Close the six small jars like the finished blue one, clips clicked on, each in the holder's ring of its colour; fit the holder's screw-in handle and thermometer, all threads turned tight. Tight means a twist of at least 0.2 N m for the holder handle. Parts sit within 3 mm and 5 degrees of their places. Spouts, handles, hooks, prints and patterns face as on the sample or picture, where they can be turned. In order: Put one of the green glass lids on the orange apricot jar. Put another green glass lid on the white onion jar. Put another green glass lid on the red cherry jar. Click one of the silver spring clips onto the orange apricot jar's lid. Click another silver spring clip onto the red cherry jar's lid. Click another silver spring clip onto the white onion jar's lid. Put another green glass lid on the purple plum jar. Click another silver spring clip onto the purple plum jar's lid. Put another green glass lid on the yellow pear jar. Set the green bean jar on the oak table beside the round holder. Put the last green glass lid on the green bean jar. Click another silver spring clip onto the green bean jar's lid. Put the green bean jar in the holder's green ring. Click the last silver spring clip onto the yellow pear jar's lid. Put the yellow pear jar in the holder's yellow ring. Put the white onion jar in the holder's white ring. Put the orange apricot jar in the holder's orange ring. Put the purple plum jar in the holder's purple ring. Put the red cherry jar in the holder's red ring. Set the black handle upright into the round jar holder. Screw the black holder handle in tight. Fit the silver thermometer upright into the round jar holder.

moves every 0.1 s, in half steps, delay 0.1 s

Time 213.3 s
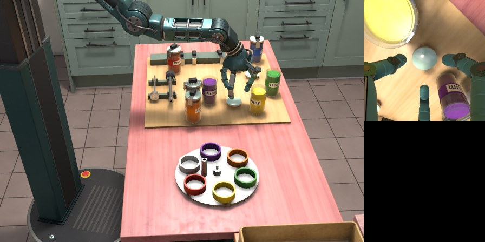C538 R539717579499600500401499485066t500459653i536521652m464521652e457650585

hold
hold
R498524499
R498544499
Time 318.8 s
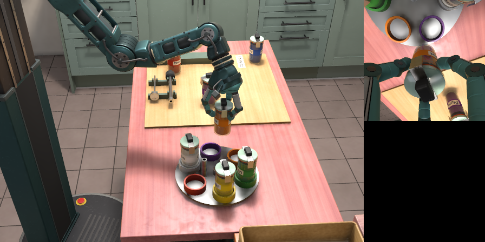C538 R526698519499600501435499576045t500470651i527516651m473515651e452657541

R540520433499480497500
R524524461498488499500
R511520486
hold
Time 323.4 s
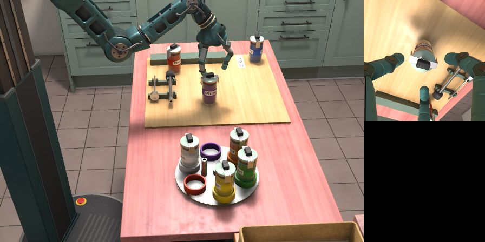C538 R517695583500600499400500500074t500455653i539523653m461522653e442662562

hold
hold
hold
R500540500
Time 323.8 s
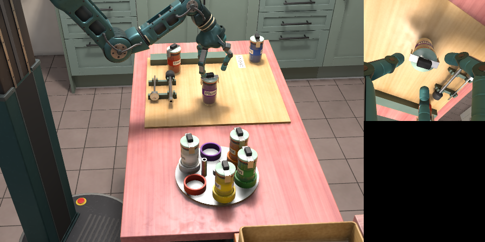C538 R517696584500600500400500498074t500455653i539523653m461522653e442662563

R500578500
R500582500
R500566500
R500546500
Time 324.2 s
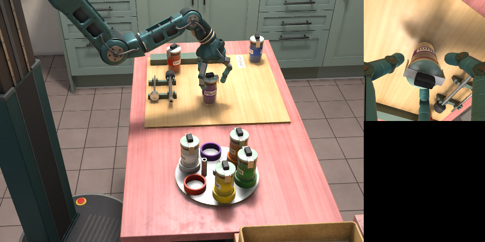C538 R517710584499600500400499499074t500455653i539523653m461522653e439664562

R500528500
R500514500
R498504499
hold
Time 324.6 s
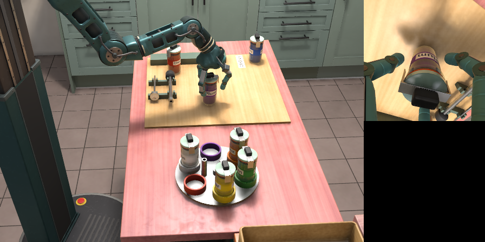C538 R517716584499600500400499499074t500455653i539523653m461522653e438664561

hold
Rt500503500i497498500m503498500
R500500500t500509500i492496500m508496500
Rt500512500i489494500m511494500
Rt500512500i489494500m511494500
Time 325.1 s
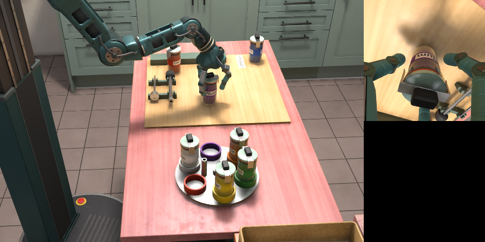C538 R517716584500600500400500499067t500459653i536521653m464521653e438665561

Rt500505499i494497499m506497499
Rt500512496i485491494m516491494
Rt500522491i474485487m527484486
Rt500527487i468481481m533481480
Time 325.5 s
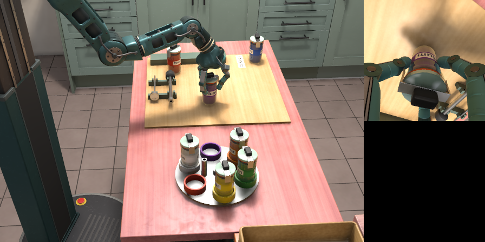C538 R517716584500600500400500499048t500468652i528516652m472516653e438665561

R499494497501502498500t500526488m532481481
R500470486501510498500i469482482
R499444468500520500500
R500444448500532500500
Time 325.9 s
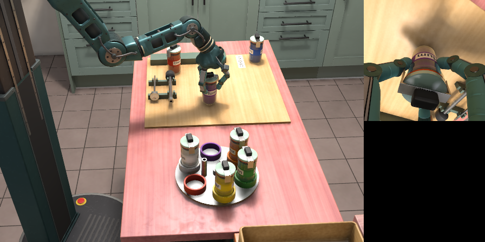C538 R517714583500600500400500502045t500469652i527516652m473516652e438665561

R499458431500544500500
R496472424500548500500
R496478424500548500500
R497482425499548502500
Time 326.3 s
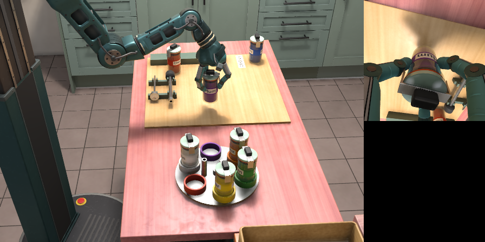C538 R517705569500600501405500531045t500469652i527516652m473515652e438665558

R497484425499548502500
R497488425497548501500
R498490423498548499500
R498490423500546500500
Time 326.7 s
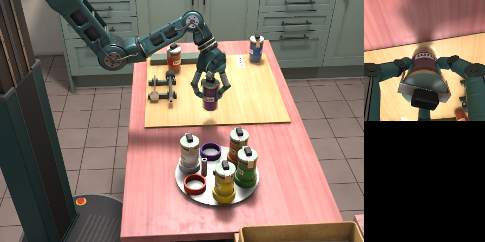C538 R516702552500600501423500563045t500469652i527516652m473516652e440664554

R496492424499548502500
R496494424499548502500
R497498425500548500500
R497500425500548500500
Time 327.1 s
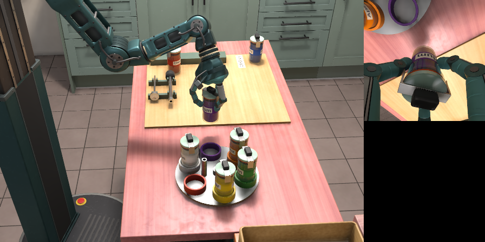C538 R516701536500600501450499587045t500469652i527516652m473516652e444663549

R496502424497548501500
R496508427497546501500
R498514432500542500500
R499520450500530500500
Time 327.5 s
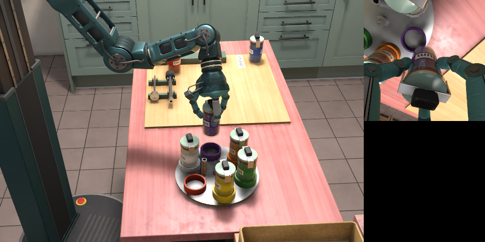C538 R515702519500600500484500599045t500469652i527516652m473516652e448660543

R497522470500518500500
R499512487498508499500
hold
R499498502500500500500
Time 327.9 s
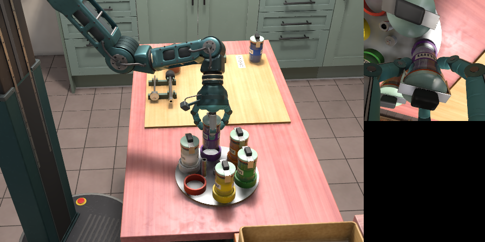C538 R515706511500600501501499600045t500469652i527516652m473516652e450658539

hold
hold
R499502502
R499506502
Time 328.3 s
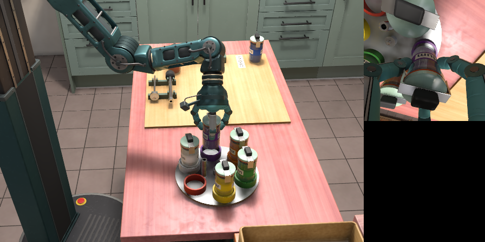C538 R515706511500600501501499600045t500469652i527516652m473516652e450658539

R499510502
R499510502
R499508502
R500508500
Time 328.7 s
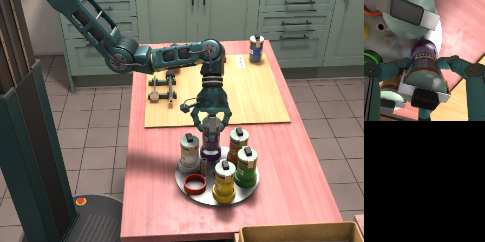C538 R515709512500600501501499600045t500469652i527516652m473516652e450658540

R500508500
R500508500500502500500
R500508500
R500508500
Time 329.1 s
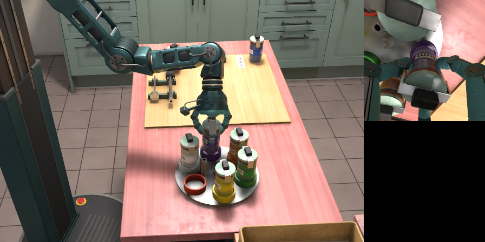C538 R515711512500600501501499600045t500469652i527516652m473516652e450658540

R499510502
R499510502
R500508500
R500506500
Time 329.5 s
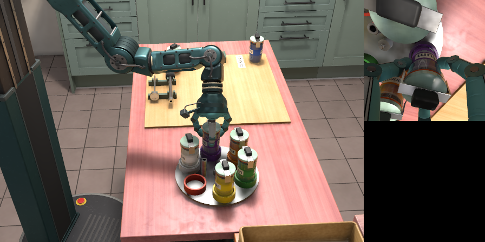C538 R515714512500600501502499600045t500469652i527516652m473516652e450658540

R500506500
hold
hold
hold
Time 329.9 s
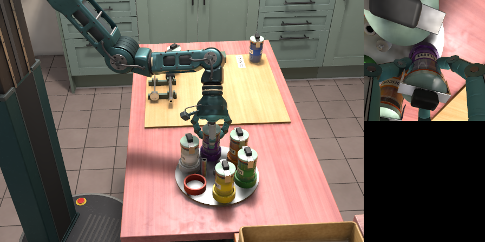C538 R515715512500600501501499600045t500469652i527516652m473516652e450658540

R500502500t500517494i479487491m522487490
Rt500504499i495497499m505497499
Rt500499500i501500500m499500500
R497500501t500499500i501501500m499501500
Rt500499500i501501500m499501500
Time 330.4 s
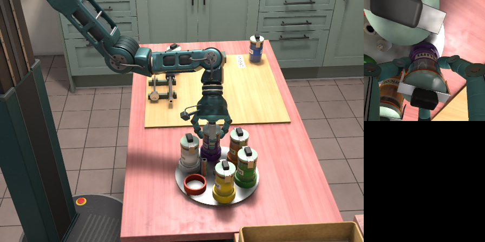C538 R515715512500600501501499600049t500467652i528516652m471516652e450658540

R500500500t500498500i502501500m499501500
R500498500t500493500i506503500m494504500
R500496500t500488500i510505500m490506500
R500496500t500491500m492505500
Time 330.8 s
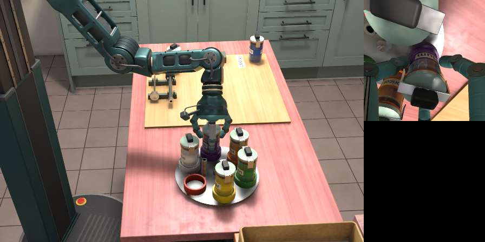C538 R515715512500600501501499600059t500462652i532519652m467519653e450658540

hold
R500498500
R500490500
R500452500
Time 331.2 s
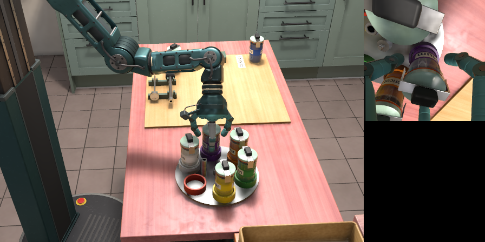C538 R515714512500600501502499600073t500455652i539522652m461522653e450658540

R499412502500498500500
R497394512500494500500
R493400531500486500500
R485432569501468503500
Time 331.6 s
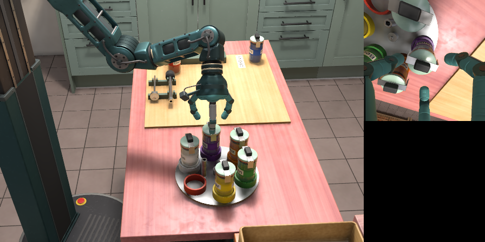C538 R515696514501600500498500600073t500455652i539522652m461522653e451657540

R476466606501450503500
R470486623500442500500
R469492625500442500500
R471494621500442500500
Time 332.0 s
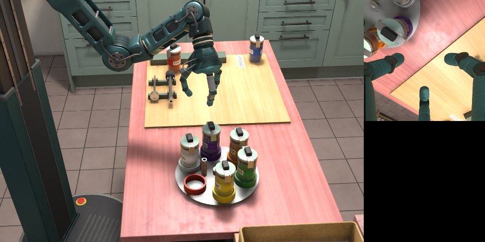C538 R509688536501600500462500593073t500455652i539522652m461522653e446662548

R472496620502442501500
R471500621502442501500
R473500622502442501500
R473500622502442501500
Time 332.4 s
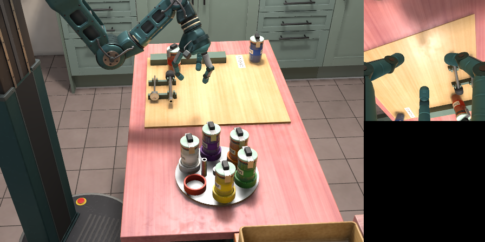C538 R503688563500600500426500568073t500455652i539522652m461522653e437665558

R471502621502442501500
R471504621500442500500
R472504620500444500500
R472504620503444499500
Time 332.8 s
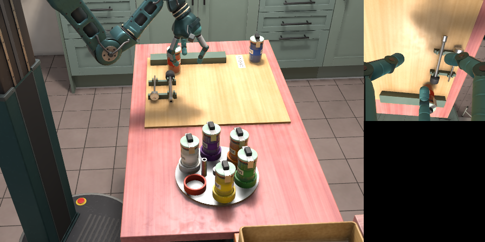C538 R496688589500600499404500529073t500455652i539522652m461522653e432666565

R474506621503442499500
R474510621502442501500
R471512621502442501500
R472518620502444501500
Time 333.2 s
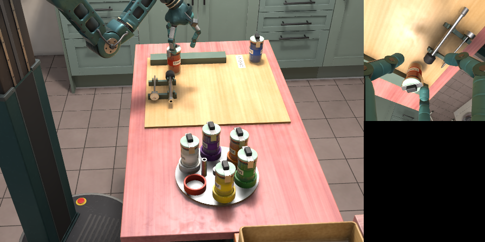C538 R490690616500600499401500486073t500455652i539522652m461522653e430665574

R475522612502448501500
R483526579503462499500
R490524546503478499500
R497516517
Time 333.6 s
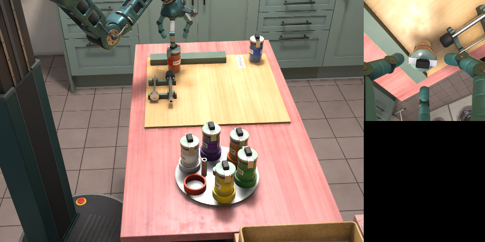C538 R485695636500600499411500454073t500455652i539522652m461522653e430662582

hold
hold
hold
R499536497
